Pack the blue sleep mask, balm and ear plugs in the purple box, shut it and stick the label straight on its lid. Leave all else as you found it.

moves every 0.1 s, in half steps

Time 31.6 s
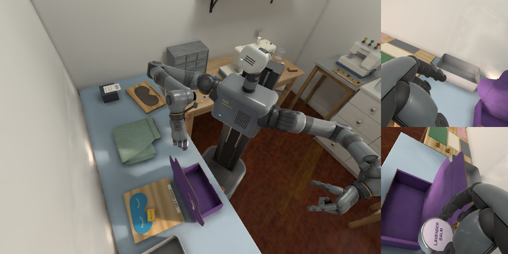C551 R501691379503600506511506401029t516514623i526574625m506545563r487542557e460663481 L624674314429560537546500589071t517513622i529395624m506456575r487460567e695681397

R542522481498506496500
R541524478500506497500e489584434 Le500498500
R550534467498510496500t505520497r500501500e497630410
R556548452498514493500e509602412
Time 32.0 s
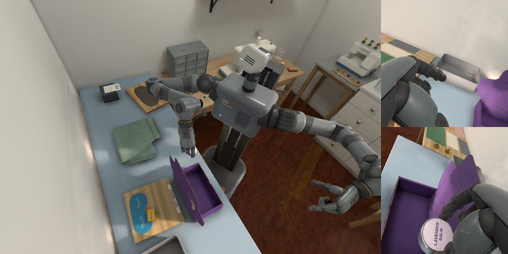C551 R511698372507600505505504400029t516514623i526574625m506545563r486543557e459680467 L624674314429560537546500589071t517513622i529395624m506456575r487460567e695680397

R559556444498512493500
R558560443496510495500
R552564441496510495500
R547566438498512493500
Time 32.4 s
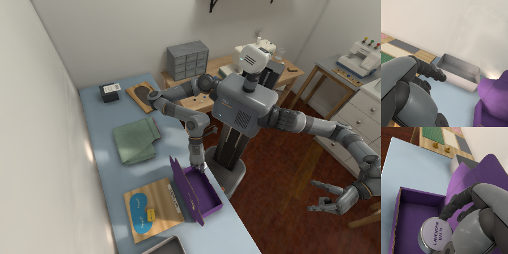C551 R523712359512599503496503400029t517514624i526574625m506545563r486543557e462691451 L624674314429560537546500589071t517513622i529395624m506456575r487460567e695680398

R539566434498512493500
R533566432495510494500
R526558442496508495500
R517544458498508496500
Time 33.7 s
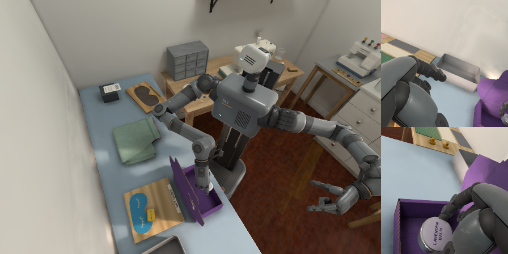C551 R531731342517598499488501401029t517514624i526574625m506545563r486543557e471702438 L624674314429560537546500589071t517513622i529395624m506456575r487460567e695680397

R495564474
R497570480
R497570490
R498566496
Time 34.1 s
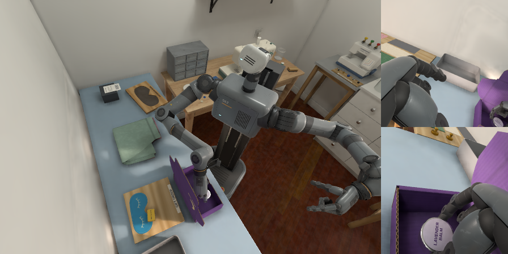C551 R530746338517599499488501401029t516514623i526574625m506545563r486543557e475708438 L624674314429560537546500589071t517513622i529395624m506456575r487460567e695680397

R498560499
R500546500e505514506
R502532501t503515498i499486497e502508504
R500516500t501505500i500495500
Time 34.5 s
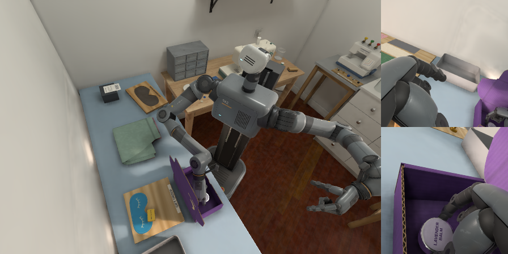C551 R530756338517599499488501401029t516514623i526574625m506545563r486543557e476712440 L624674314429560537546500589071t517513622i529395624m506456575r487460567e695680397

Rt500499500i500501500
Rt500499500i500501500
R500500500t500498500i500501500
Rt500498500i500502500
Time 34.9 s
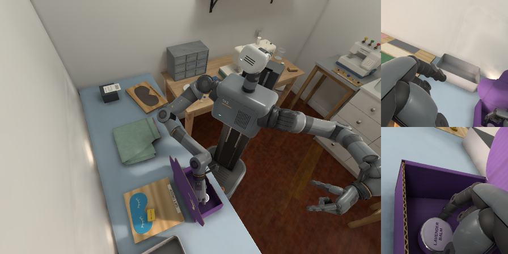C551 R530757338517599499488501401032t516512624i526577625m506545563r486543557e477712440 L624674314429560537546500589071t517513622i529395624m506456575r487460567e695680397

Rt500495500i500507500m500500502r500499502
Rm500500506r500499505
Rt501498500r500497507
Rm500500506r500498507
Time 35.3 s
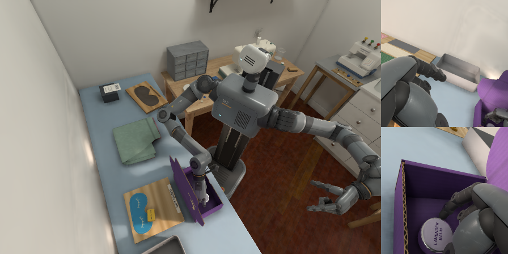C551 R530757338517599499488501401039t516508624i527583625m506544568r487541561e477712440 L624674314429560537546500589071t517513622i529395624m506456575r487460567e695680397

Rt501501500m500500505
Rm500499505r500500503
hold
Rm500500502
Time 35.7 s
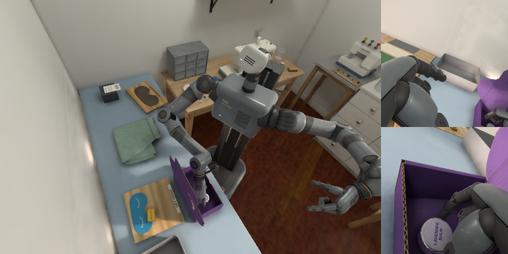C551 R530757338517599499488501401038t517509624i527583625m506544574r487540566e477712440 L624674314429560537546500589071t517513622i529395624m506456575r487460567e695680397

hold
R500496500
R500482500
R499462502
R500438507
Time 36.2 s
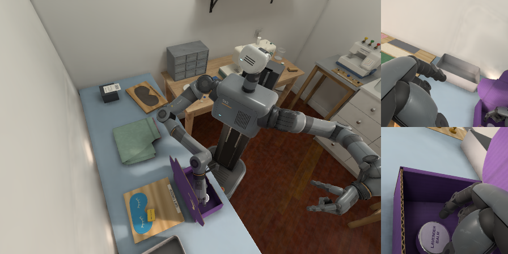C551 R530753338517598499488501401038t517509624i527583625m506544575r487540566e476710440 L624674314429560537546500589071t517513622i529395624m506456575r487460567e695680397

R501418516
R501406526e477462500
R500400533t500497500i500504500e474456501
R498396529500498500500t500491500i501509500
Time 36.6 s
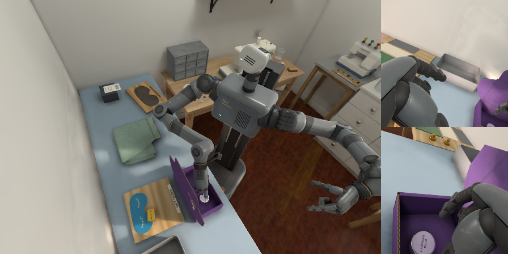C551 R530736342517598498487501401039t517509624i527583625m506544575r487540566e471703440 L624674314429560537546500589071t517513622i529395624m506456575r487460567e695680397

R496394522t500489500i501511500
R492394514499498502500
R487394508499496502500
R479394502499496502500
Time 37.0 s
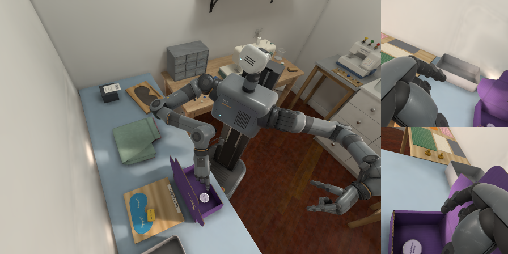C551 R528709346517599497490499401055t517498624i528595625m506544575r487540566e467693438 L624674314429560537546500589071t517513622i529395624m506456575r487460567e695680397

R471398496498496503500
R457404488498494503500
R444412481499494502500
R431426476499494502500
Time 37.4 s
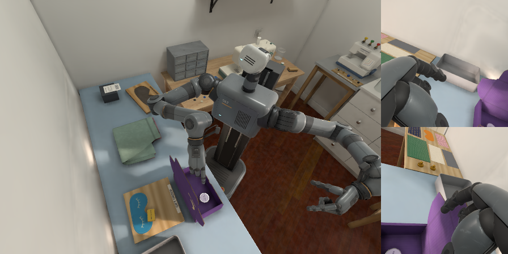C551 R519688344515599496493497400056t517497624i528595625m506544575r487540566e465683435 L624674314429560537546500589071t517513622i529395624m506456575r487460567e695680397

R419442472499494502500
R407468470499494502500
R400492470499494502500
R400520473500494500500
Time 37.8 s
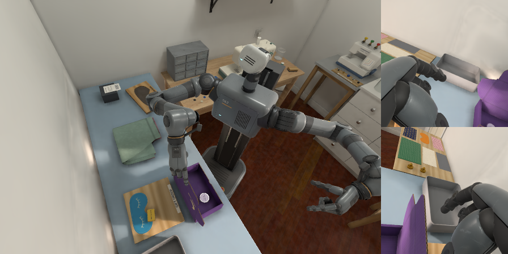C551 R499680337514599496499497400056t517497624i528595625m506544575r487540566e464678436 L624674314429560537546500589071t517513622i529395624m506456575r487460567e695680397

R407542478500494500500e494510518
R413560482500494500500
R420570487503494500500
R428580489503494500500
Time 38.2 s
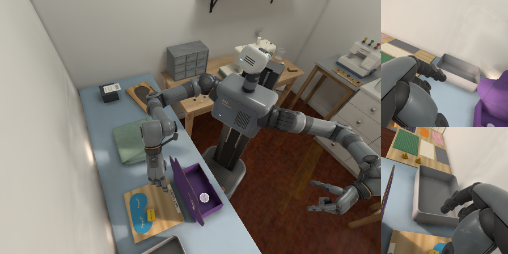C551 R479692334515599498504498400056t517497624i528595625m506544575r487540566e464682440 L624674314429560537546500589071t517513622i529395624m506456575r487460567e695680397

R435584486503496500500
R438588483503496500500
R440586480501496498500
R441586476501496498500
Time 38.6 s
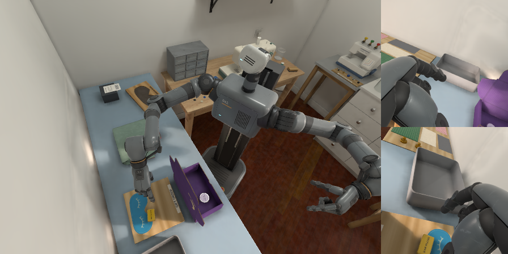C551 R465711330517599501507500400056t517497624i528595625m506544575r487540566e465688439 L624674314429560537546500589071t517513622i529395624m506456575r487460567e695680397

R443584472503496500500
R454568475503498500500
R467548480
R484524488500500500500
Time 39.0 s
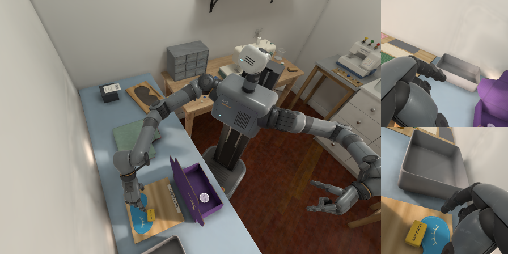C551 R455727325518598503509502400056t517497624i528595625m506544575r487540566e469690431 L624674314429560537546500589071t517513622i529395624m506456575r487460567e695680397

R495506496
hold
hold
R506510489
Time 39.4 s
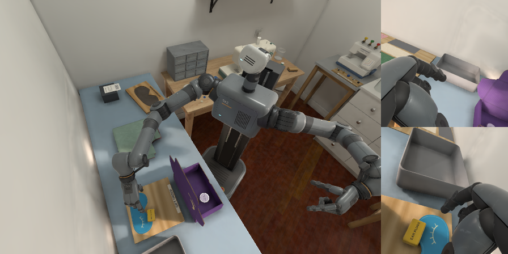C551 R454728325518598503509501400056t517497624i528595625m506544575r487540566e470690430 L624674314429560537546500589071t517513622i529395624m506456575r487460567e695680397

R515524476500498500500
R524536465
R527546460500498503500
R524556471
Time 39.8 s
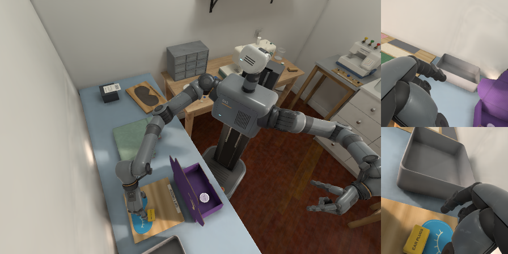C551 R459735318517598504511502401056t517497624i528595625m506544575r487540566e475691424 L624674314429560537546500589071t517513622i529395624m506456575r487460567e695680397

R518560486
R510556497
R507548500
R504538501
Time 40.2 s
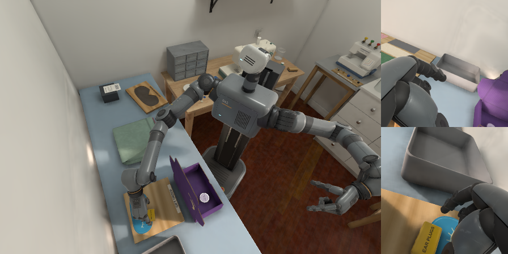C551 R461747316517599504511502401056t517497624i528595625m506544575r487540566e478696422 L624674314429560537546500589071t517513622i529395624m506456575r487460567e695680397

R504530501
R504526501e503504502
R504522501
R500512500
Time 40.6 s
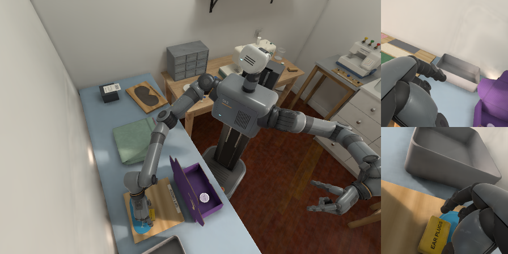C551 R462753316517599504511502401056t517497624i528595625m506544575r487540566e479697421 L624674314429560537546500589071t517513622i529395624m506456575r487460567e695680397

R500506500
hold
Rt500503500i500498500
R499498502t500509500i499493500
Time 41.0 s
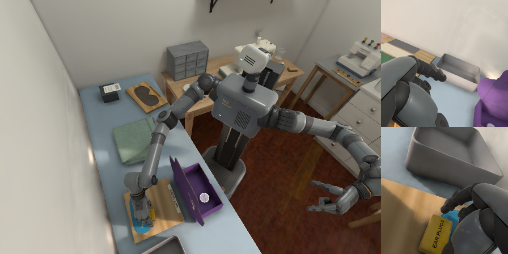C551 R463754316516599504511502401053t517499624i528594625m506544575r487540566e479697421 L624674314429560537546500589071t517513622i529395624m506456575r487460567e695680397

Rt500512500i499489500
Rt500512500i499489500
Rt500511500i499489500
Rt500510500i499489500
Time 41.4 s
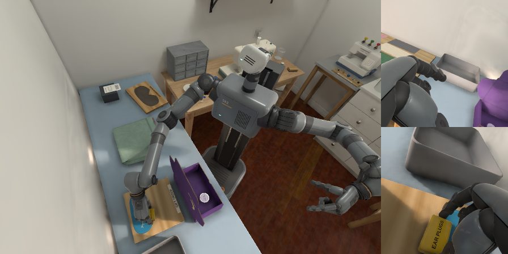C551 R462754316516599504511502401034t517512624i527581625m506544575r487540566e479697421 L624674314429560537546500589071t517513622i529395624m506456575r487460567e695680397

Rt500502500i500497500
Rt501507499i500493499m500500497r500500498
Rt501513499i499488498r500500497
Rm500500497
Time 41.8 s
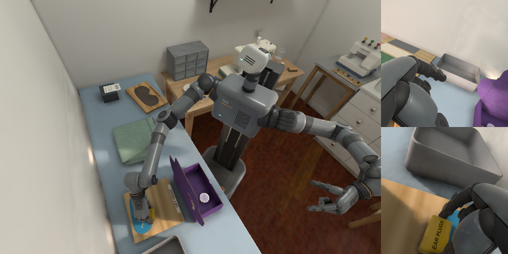C551 R462754316516599504511502401033t516513624i527580625m506544572r487540564e479697421 L624674314429560537546500589071t517513622i529395624m506456575r487460567e695680397

Rt502516498i499485498m500500497r500500497
Rm500500497r500500497
Rm500500497
Rm500500497r500500497
hold
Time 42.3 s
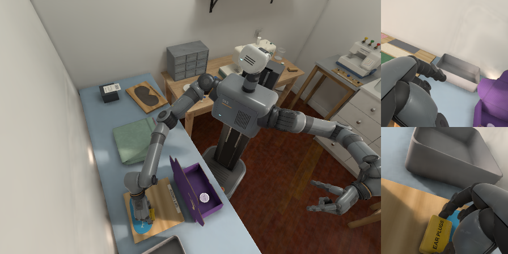C551 R462754316516599504511502401032t516514623i527580625m506544568r487540561e479697421 L624674314429560537546500589071t517513622i529395624m506456575r487460567e695680397

R500496500m500500497r500501497
R500482500
R499464502m500500497r500501498
R500444513501502498500
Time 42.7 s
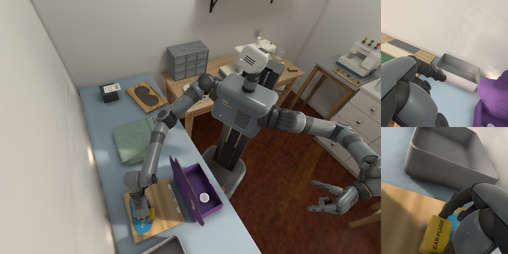C551 R462750316516599503510502401032t516514623i527580625m506544565r487541558e478696422 L624674314429560537546500589071t517513622i529395624m506456575r487460567e695680397

R501428528504502498500
R499424552508502496500t503515498m500501499r500501499
R498428569512502494500
R501434576515504494500
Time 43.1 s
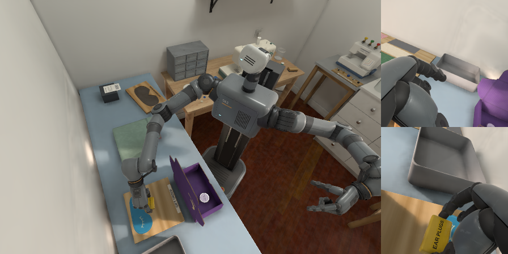C551 R462734326519598508509507401032t516514623i527580625m506545563r486542556e470694432 L624674314429560537546500589071t517513622i529395624m506456575r487460567e695680397

R504434578515504494500e464476558
R507436580514504495500
R508438583514504495500
R510440583514504495500
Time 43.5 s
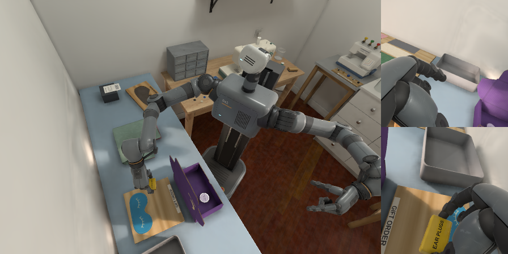C551 R464720344522596517506516401032t516514623i527580625m506545563r486542556e463689446 L624674314429560537546500589071t517513622i529395624m506456575r487460567e695680397

R514440581514504495500
R519440582514506495500
R523442582514508495500
R530444580512508497500
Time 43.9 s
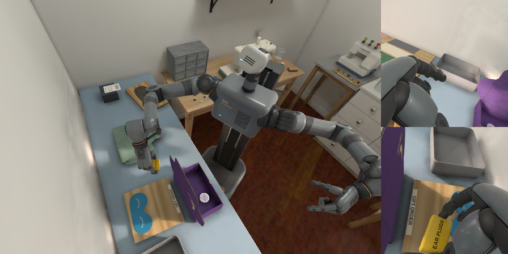C551 R468707362526594524501525403032t516514623i527580625m506545563r486542556e460684459 L624674314429560537546500589071t517513622i529395624m506456575r487460567e695680397

R537444578511508498500
R546446575510510500500
R556450569510514500500e497464550
R571458558509518502500
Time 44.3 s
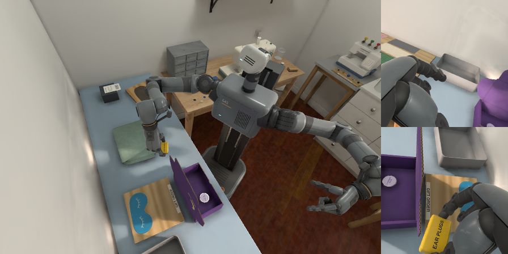C551 R477696377527592528495530405032t516514623i527580625m506545563r486542556e459678471 L624674314429560537546500589071t517513622i529395624m506456575r487460567e695681397

R583466542506522505500
R594482518500526507500t504515498i498484497
R599500494496530509500
R592522474493530510500
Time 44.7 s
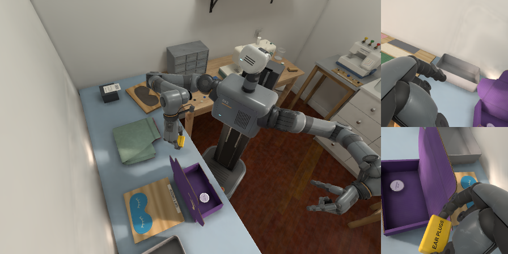C551 R499691383527593524473531409033t517513623i527580625m506545563r486542556e458673471 L624674314429560537546500589071t517513622i529395624m506456575r487460567e695681397

R581536458489530512500
R568552449487532510500e504530421
R556562445484532511500e514560415
R544572445483530510500e518562429
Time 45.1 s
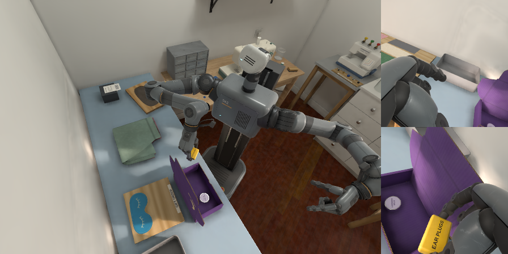C551 R514702372522597510449520416033t517513623i527579625m506545563r486542556e459680454 L624674314429560537546500589071t517513622i529395624m506456575r487460567e695680397

R530580450481528508500e520550450
R514588455481528508500e520550470
R500592463484526508500e519548482
R492580474486522505500
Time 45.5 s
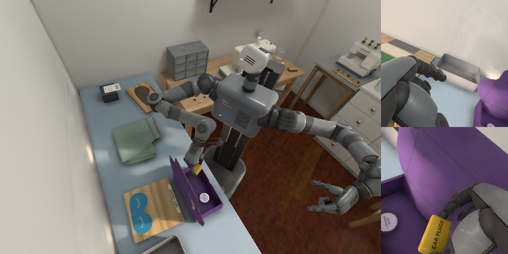C551 R518721362515599494432506427033t517513623i527579625m506545563r486542556e464691446 L624674314429560537546500589071t517513622i529395624m506456575r487460567e695680397

R490560483489516504500
R492534491
hold
hold
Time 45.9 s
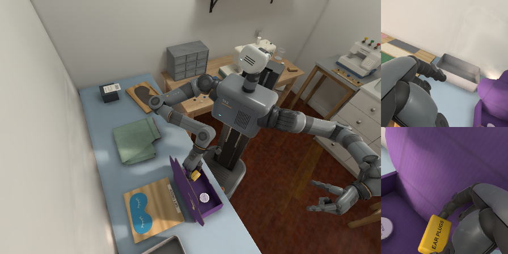C551 R516729359512598488427501432033t517513623i527579625m506545563r486542556e465695446 L624674314429560537546500589071t517513622i529395624m506456575r487460567e695680397

hold
R499514492500502500500
R498532483t501516498i498485498
R498548476
